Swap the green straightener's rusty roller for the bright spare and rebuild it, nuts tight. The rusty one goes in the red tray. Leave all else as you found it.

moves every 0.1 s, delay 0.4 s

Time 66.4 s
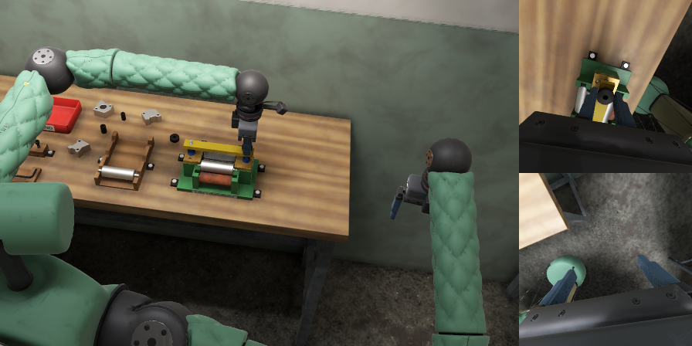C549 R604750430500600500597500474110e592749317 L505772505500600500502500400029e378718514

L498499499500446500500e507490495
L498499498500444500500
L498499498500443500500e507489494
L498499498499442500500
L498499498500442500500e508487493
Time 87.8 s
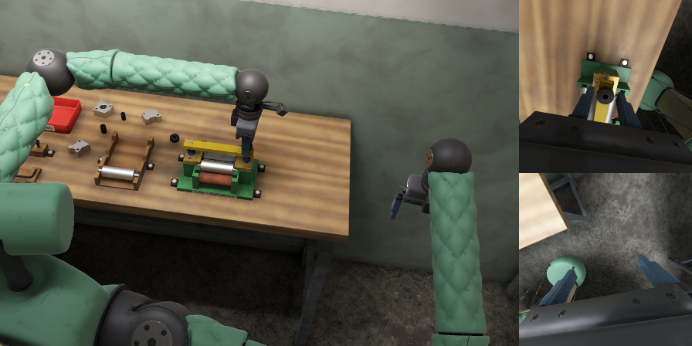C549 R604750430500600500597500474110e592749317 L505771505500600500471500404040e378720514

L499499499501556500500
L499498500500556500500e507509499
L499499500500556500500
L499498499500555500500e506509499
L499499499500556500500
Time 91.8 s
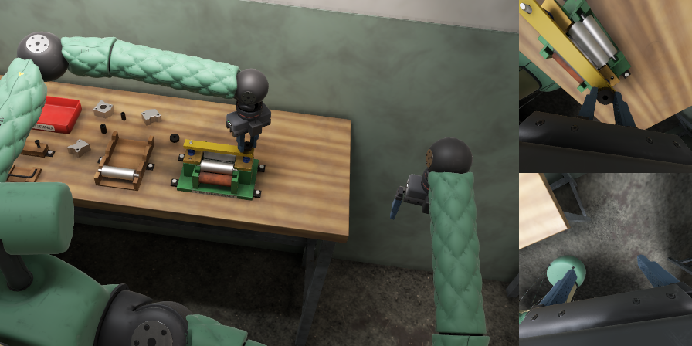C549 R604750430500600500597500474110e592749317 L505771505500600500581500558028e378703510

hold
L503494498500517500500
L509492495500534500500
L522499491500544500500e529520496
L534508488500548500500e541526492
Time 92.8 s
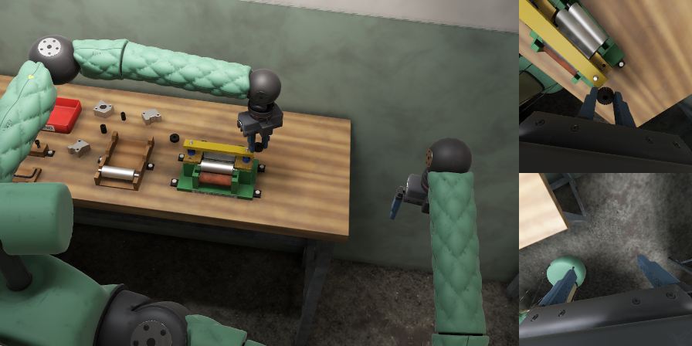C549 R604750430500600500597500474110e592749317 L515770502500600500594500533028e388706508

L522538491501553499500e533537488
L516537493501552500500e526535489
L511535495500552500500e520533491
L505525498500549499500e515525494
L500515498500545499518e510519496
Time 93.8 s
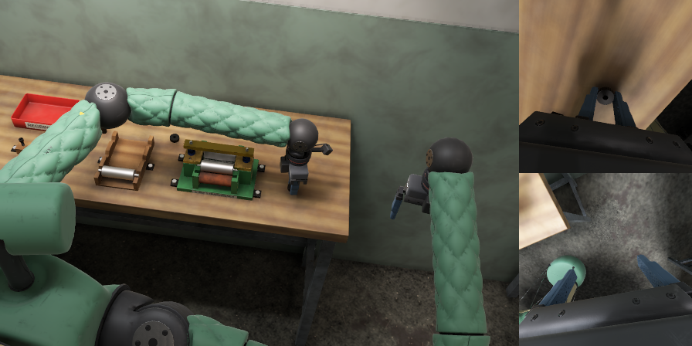C549 R604750430500600500597500474110e592748317 L539803495500600500499500400028e412735502

hold
hold
L499497499
L499491499
L498483499
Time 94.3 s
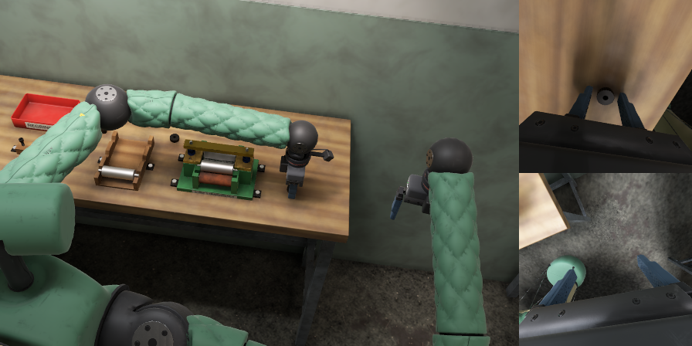C549 R604750430500600500597500474110e592748317 L539804495500600500487500401046e413736502

L494471501
L488461502e497482500
L480455505
L472456507
L465462509500500500500
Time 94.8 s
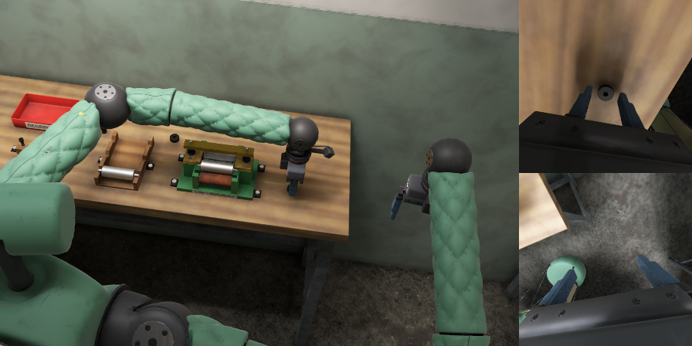C549 R604750430500600500597500474110e592748317 L539800495500600500487500401046e412735502

L462466510e472485512
L458471512e467486513
L456475512e465490513
L454480512e464494513
L451483513e461495513
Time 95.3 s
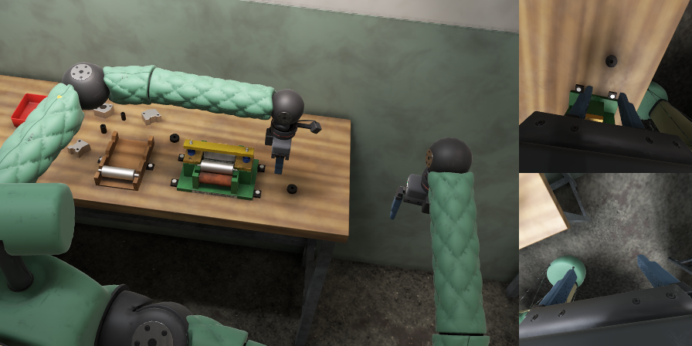C549 R604750430500600500597500474110e592748317 L525778498500600500487500401046e400723507

L451491513e461500512
L452499513e460506512
L460511511e469512510
L471519507e480513507
L484519504
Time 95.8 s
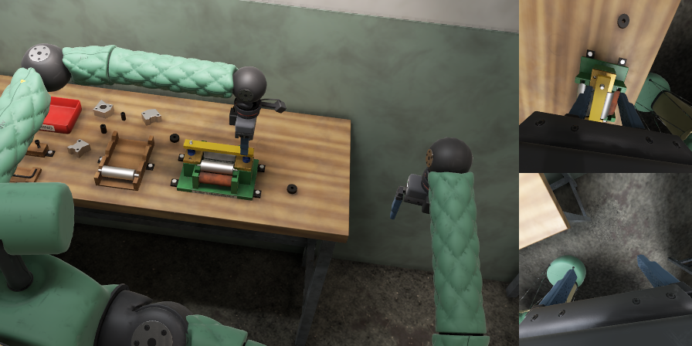C549 R604750430500600500597500474110e592748317 L501767504501600500487500401046e377716514

L494512501
L498505499
hold
L498499499
L498499499500500500460
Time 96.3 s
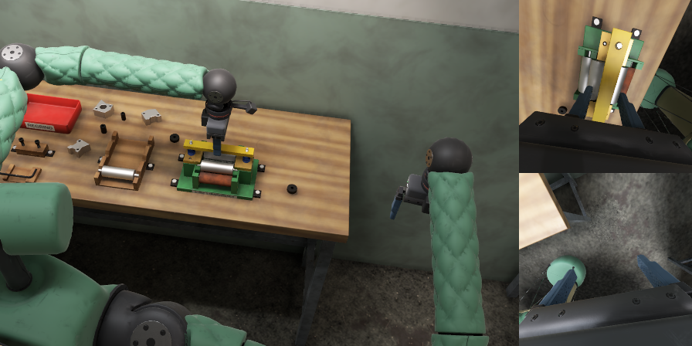C549 R604750430500600500597500474110e592749317 L485775508500600500487500401046e359719518

L499499499500500500460
L499498499500500500460
L499498499500500500460
L499498499500500500475
hold
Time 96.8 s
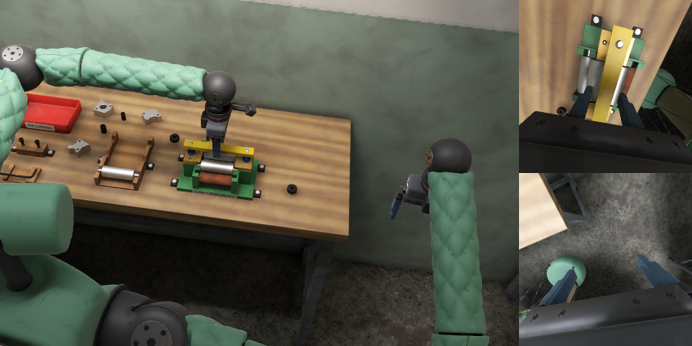C549 R604750430500600500597500474110e592749317 L485776508500600500487500401046e358720518

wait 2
L499491500
L499482500
L499469500
L499462502e505485496
L501479516e508492497
L504503530
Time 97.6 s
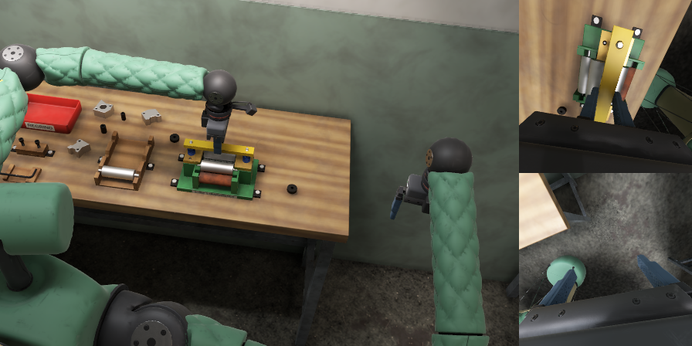C549 R604750430500600500597500474110e592749317 L485774508500600500487500401026e359720518

L506525536
L506534537
L505538534e512524502
L505539531e512526502
L504541529e513529502
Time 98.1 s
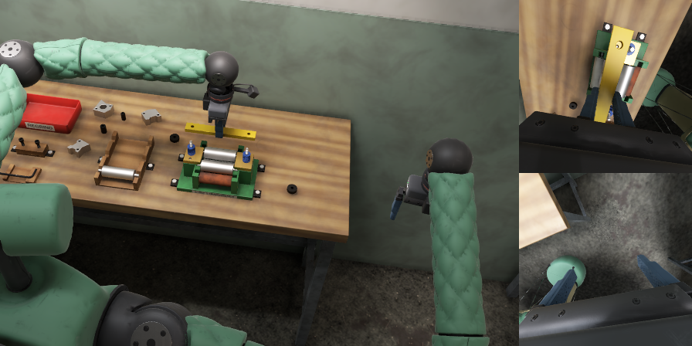C549 R604750430500600500597500474110e592749317 L486768516500600500487500401026e359716517

L503542525e513529501
L502541520e513527500
L502534514e512522499
L501522506e511517499
L499513502501500499520e507510499
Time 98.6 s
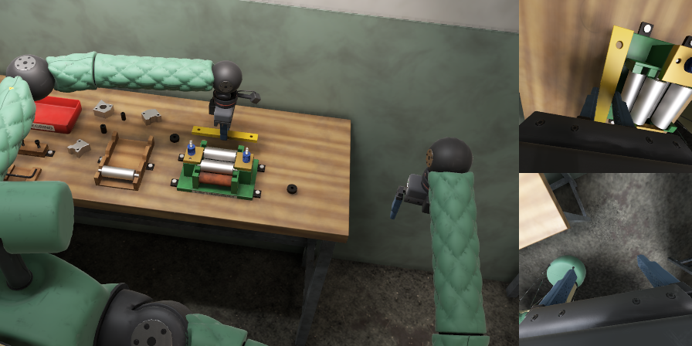C549 R604750430500600500597500474110e592748316 L489790534500600499487499401026e362729519

Le507505499
L498500499500500500500
hold
hold
hold
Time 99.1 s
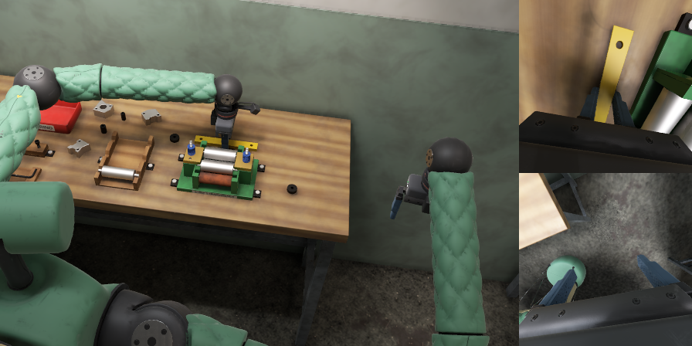C549 R604750430500600500597500474110e592749317 L489805540500600500487500401036e364737519

hold
L499498499
hold
L499497499
L499491499
L499483499500500500496
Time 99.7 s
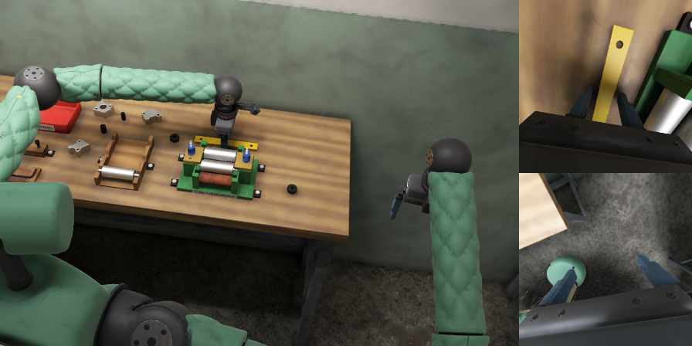C549 R604750430500600500597500474110e592749317 L489805540500600500487500401046e364738519

L501470494
L502459488
L505452482e511478495
L507451479e514477494
L508453476e516479493
L508455473e517479492
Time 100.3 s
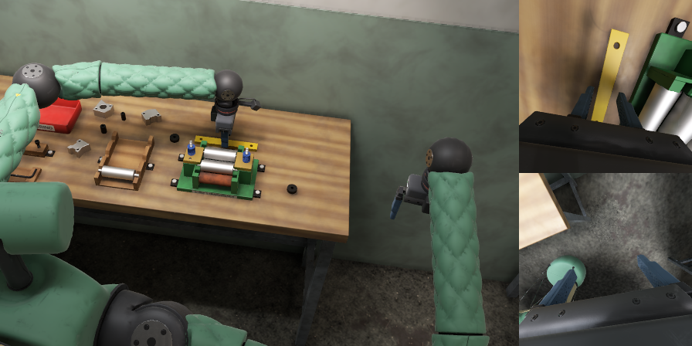C549 R604750430500600500597500474110e592749317 L490798539500600500487500401042e364735519

L510457469e518480491
L511460466e520482491
L513470461e522488491
L514483458e524492491
L511510465e521507495
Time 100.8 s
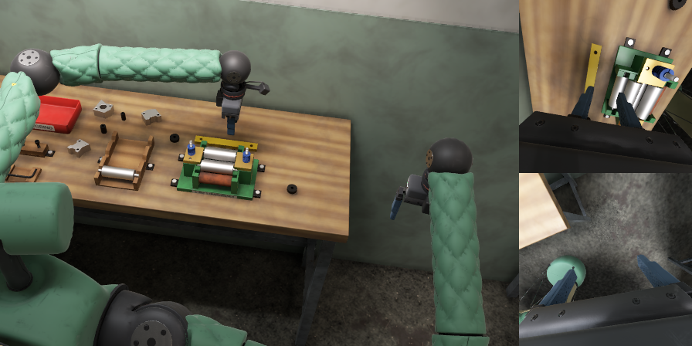C549 R604750430500600500597500474110e592749317 L495774528500600500487500401042e368721517

L508532476e517519499
L504542486e513524501
L500538494
L499527497
L499515498
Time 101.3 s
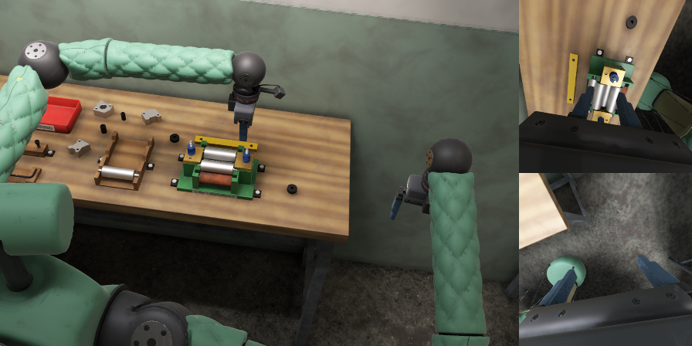C549 R604750430500600500597500474110e592749317 L503763509500600500487500401042e376714514

L499506499
hold
hold
L498498500500500500460
L498498499500500500460
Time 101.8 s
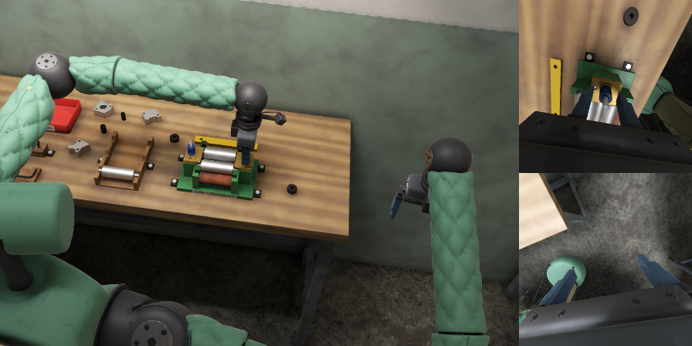C549 R604750430500600500597500474110e592749317 L505781505500600500487500401042e378723515

L499498499500500499460
L499498499500500499479
hold
hold
hold
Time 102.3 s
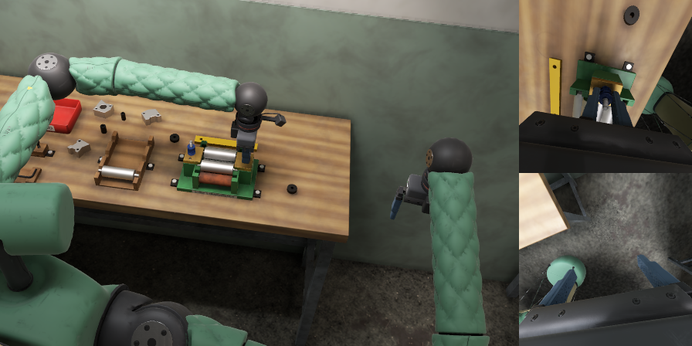C549 R604750430500600500597500474110e592749317 L505782505500600500487500401021e378723515

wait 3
L499492500
L499484500
L499474499
L498467499e507485495
L498461499e507481494
L500463498e509483493
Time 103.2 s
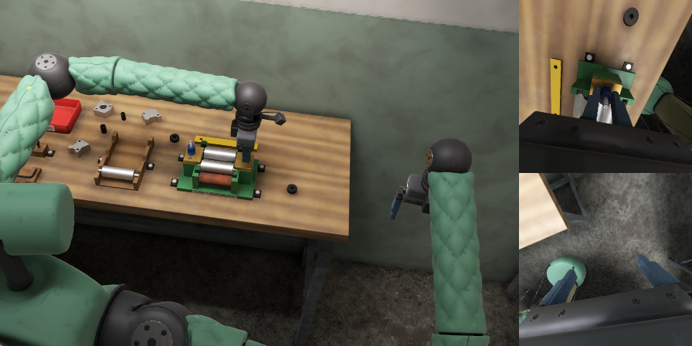C549 R604750430500600500597500474110e592749317 L505780505501600500487500401021e378723515

L507480495e517495493
L516501492e524507493
L523522490e531514492
L524536489
L523543488
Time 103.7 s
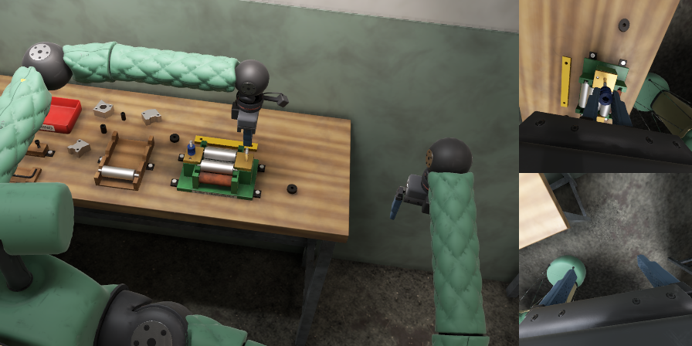C549 R604750430500600500597500474110e592749317 L505763505501600500487500401021e378714513

L522544489
L519543490e528527492
L517543490e528526491
L513539493e524525492
L509532495
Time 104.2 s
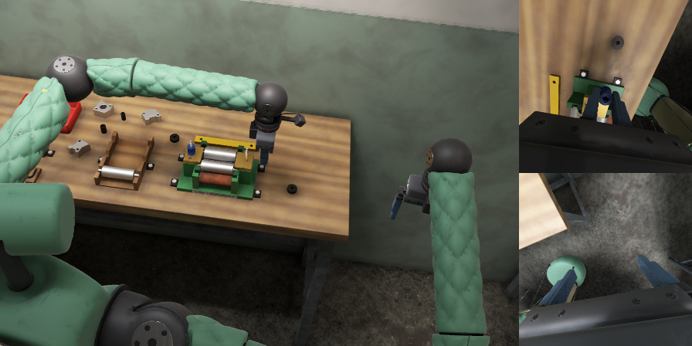C549 R604750430500600500597500474110e592749317 L518780500500600500487500401021e390721511

L504520498
L500512498500500500521
L498505499
L499500499
hold
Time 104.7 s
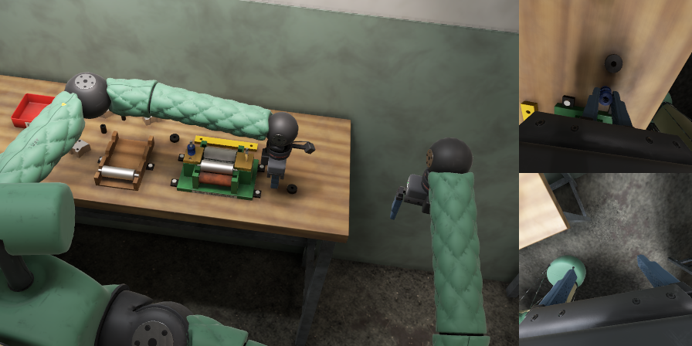C549 R604750430500600500597500474110e592748317 L526800497500600500487500401021e399732509

hold
hold
hold
hold
L498490499500500500534
L497479500
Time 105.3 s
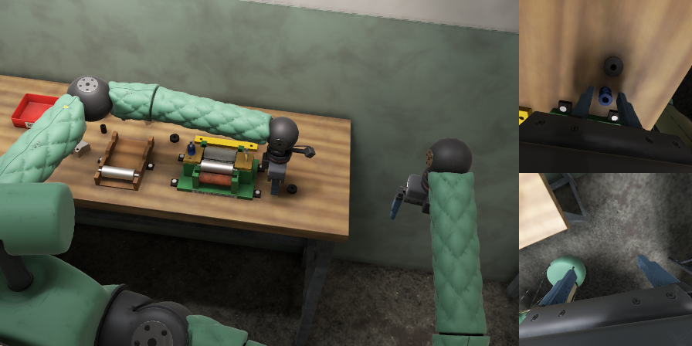C549 R604750430500600500597500474110e592748317 L527803497500600500487500401042e400735509

L495464501e502484497
L491452503e498478498
L483447506e491476501
L475451510
L463465515
L457485518
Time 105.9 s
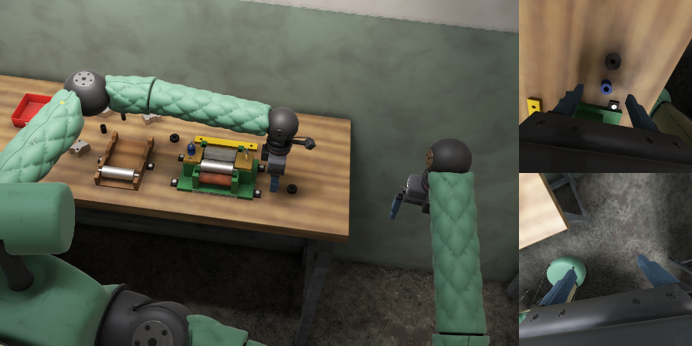C549 R604750430500600500597500474110e592749317 L525792497500600500487500401076e399730509

L464510515500500500500e472508512
L478528508e488514507
L491528503
L498518500
L499508499
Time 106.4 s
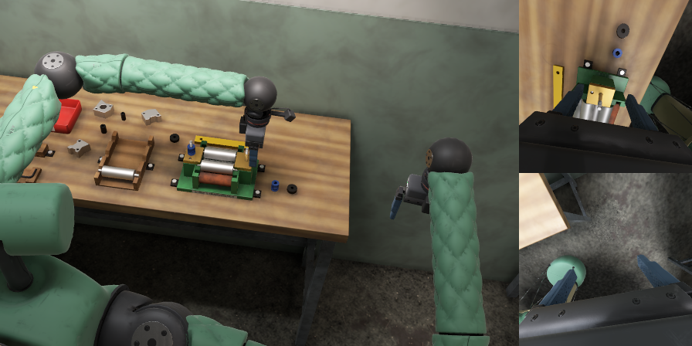C549 R604750430500600500597500474110e592748317 L508775504501600500487500401076e383721513

hold
hold
L498498500500500500460
L499498499500500500460
L499498499500500500460
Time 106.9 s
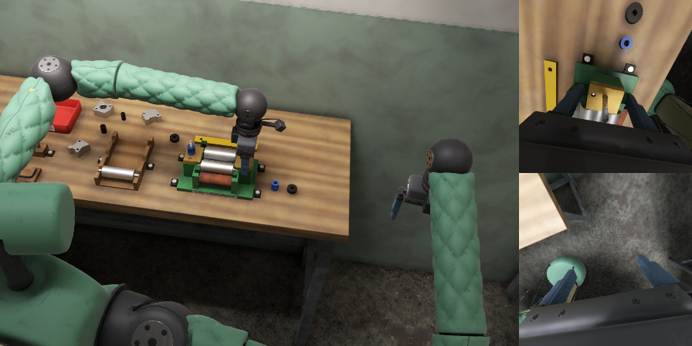C549 R604750430500600500597500474110e592749317 L505787505500600500487500401076e378725515

L499498499500500500490
L499498499500500500490
L499498499500500500490
hold
hold
hold
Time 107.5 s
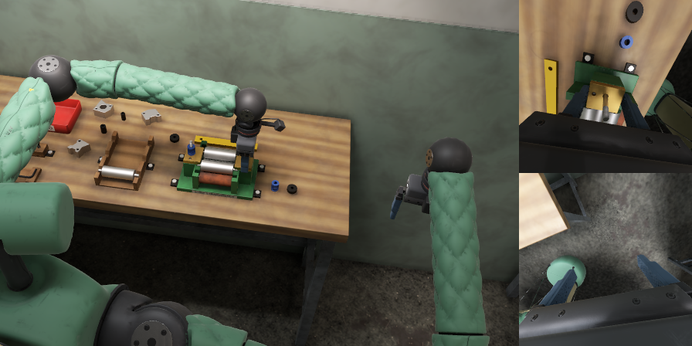C549 R604750430500600500597500474110e592749317 L505786505500600500487500401058e378725515

hold
L499492499
L499483499
L499473499
L499466499
L499462499e505484495
L501462500e507484494
L510467503e517487491
L522477507
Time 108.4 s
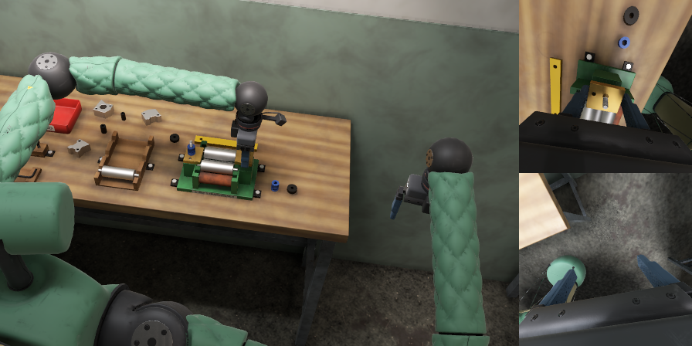C549 R604750430500600500597500474110e592749317 L505779505500600500487500401058e378723515

L533496510
L539514512
L539525512
L537531511501500499500e543522483
L530535510e538525485
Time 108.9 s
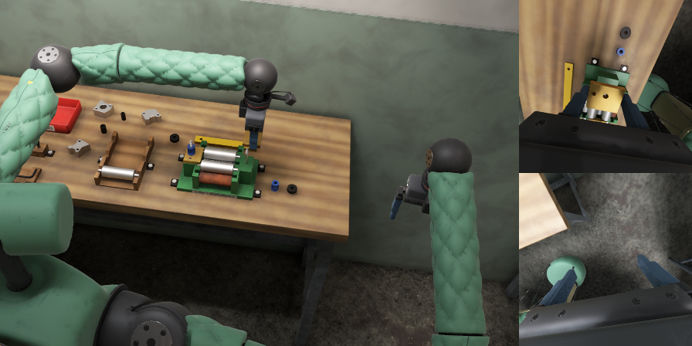C549 R604750430500600500597500474110e592749317 L512764508500600499487499401058e383715512

L524539508e535528486
L514543505e526529490
L506544501e516529494
L500539500
L499531499
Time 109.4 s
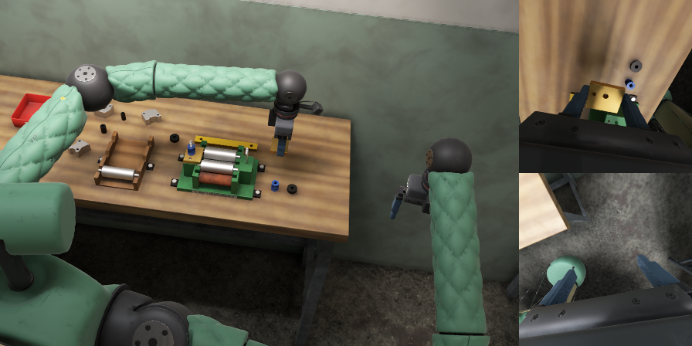C549 R604750430500600500597500474110e592749317 L531781515500600500487499401058e402724506

L498521499
L499512499500500500518
L499505499
hold
hold
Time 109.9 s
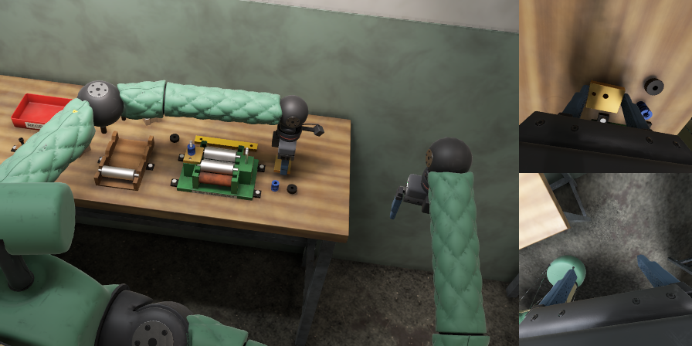C549 R604750430500600500597500474110e592749317 L534802516500600500487500401058e407736505

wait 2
L498490499
L497479499500500500466e506491495
L493464499
L487453499
L477448499
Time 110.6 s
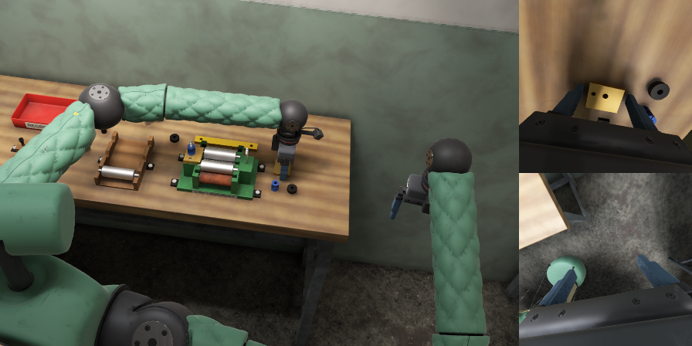C549 R604750430500600500597500474110e592749317 L534805516500600500487500401076e407738505

L468450499e479475508
L462457499
L457460498
L452466498
L450472498e460488512
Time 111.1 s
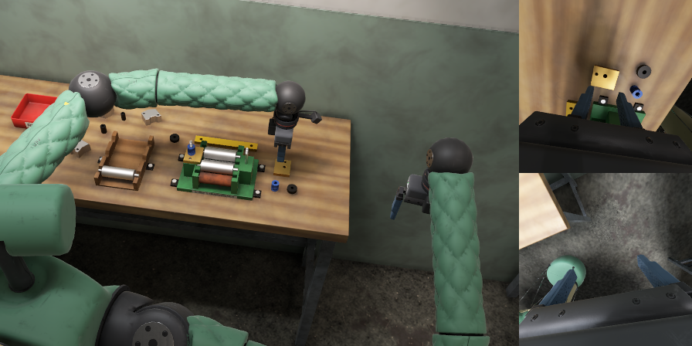C549 R604750430500600500597500474110e592749317 L529786516500600500487500401042e401728507

L445477498e456489512
L443482498e454493511
L442491498e454498510
L442500498
L446513498
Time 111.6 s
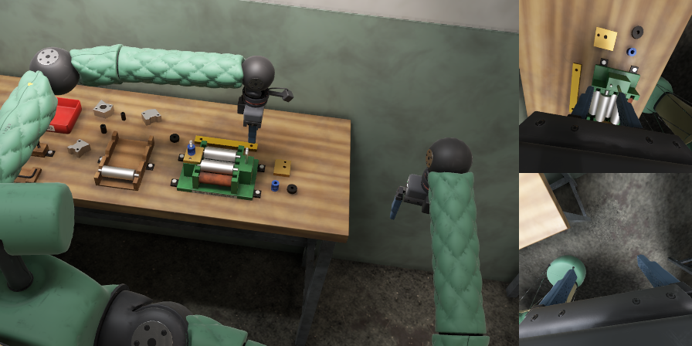C549 R604750430500600500597500474110e592749317 L506766514501600500487500401042e378716513

L451526498
L465535498e474520506
L477539499e485521505
L489531499e496519504
L496519499e503512502
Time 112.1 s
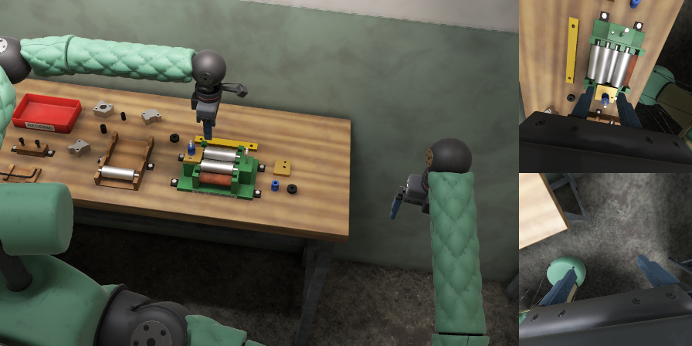C549 R604750430500600500597500474110e592749317 L476764511501600500487501401042e349715517

L498508499e505507501
hold
hold
L499499499500500500460
L499499499500500500460
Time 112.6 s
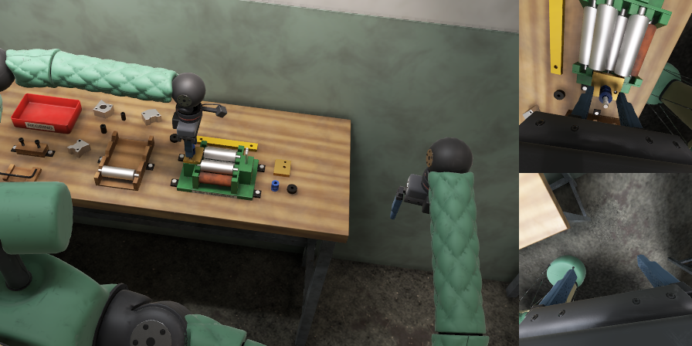C549 R604750430500600500597500474110e592749317 L466781510500600500487500401042e339723519

L499499500500500500464
hold
hold
hold
L499492499
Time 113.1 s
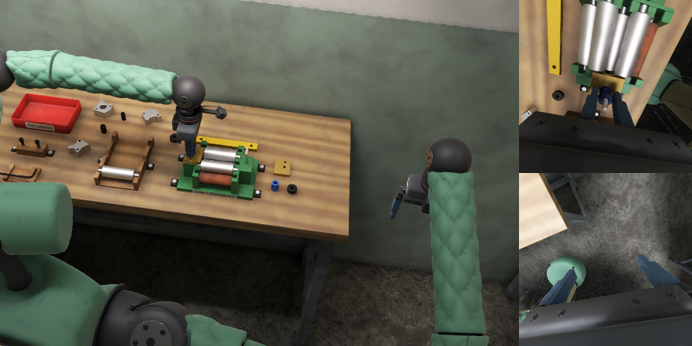C549 R604750430500600500597500474110e592749317 L466782510500600500487500401021e339724519

L499484499
L498474499
L498468499
L498464499e506483496
L496465498
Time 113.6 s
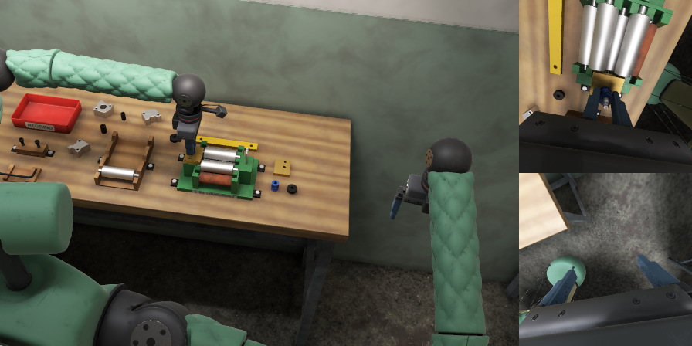C549 R604750430500600500597500474110e592749317 L466780510500600500487500401021e339723519

L486483494
L475507490
L469525488
L470534488e480518503
L471541488500500500500
